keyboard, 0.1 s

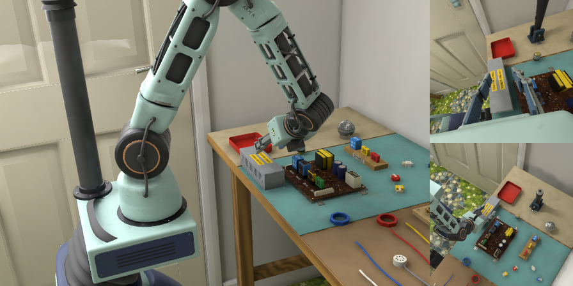R 112 559 1241, -26 60 76, 95 0 32, 56. Base. Camera 652, -3 40 92, 100 6 0

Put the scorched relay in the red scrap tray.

> d19 s7 x13
